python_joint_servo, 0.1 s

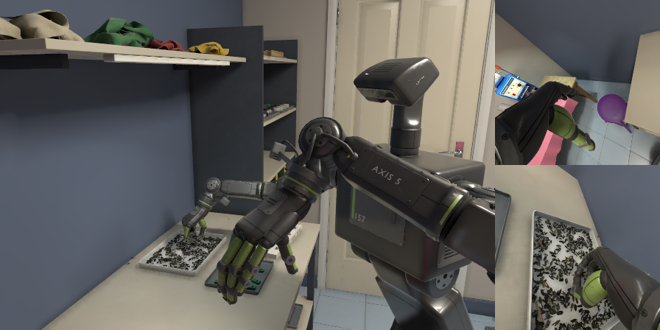R joints -20 58 42 61 87 -70 -61, 296 -688 34, 0 0 -100, 99 15 0, 0, tips 18 39 107, 19 53 108, 6 44 65, -10 41 59, -21 41 53. L joints 102 40 -73 110 72 -96 66, 489 133 361, 0 0 -100, -100 0 0, 96, tips 15 12 123, 21 -106 124, 4 -106 125, -13 -107 122, -28 -104 102. Torso joints 458. Base. Camera 748 575 662, -46 -85 -24, -88 48 -1
right.servo_j([-0.345, 1.006, 0.729, 1.070, 1.511, -1.213, -1.058])
right.gripper.move(0.000)
right.move_thumb(0.018, 0.039, 0.107)
right.move_index(0.019, 0.053, 0.108)
right.move_middle(0.006, 0.044, 0.065)
right.move_ring(-0.010, 0.041, 0.059)
right.move_little(-0.021, 0.041, 0.053)
left.servo_j([1.775, 0.698, -1.274, 1.911, 1.257, -1.683, 1.146])
left.gripper.move(0.096)
left.move_thumb(0.015, 0.012, 0.123)
left.move_index(0.021, -0.106, 0.124)
left.move_middle(0.004, -0.106, 0.125)
left.move_ring(-0.013, -0.107, 0.122)
left.move_little(-0.028, -0.104, 0.102)
torso.move(0.458)
base.move(0.000, 0.000, 0.000)

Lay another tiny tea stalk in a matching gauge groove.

right.servo_j([-0.529, 0.925, 0.896, 1.300, 1.441, -1.198, -0.844])
right.move_thumb(0.018, 0.043, 0.105)
right.move_index(0.020, 0.050, 0.107)
right.move_middle(0.006, 0.044, 0.066)
right.move_ring(-0.011, 0.042, 0.058)
left.servo_j([1.776, 0.699, -1.273, 1.913, 1.257, -1.683, 1.147])
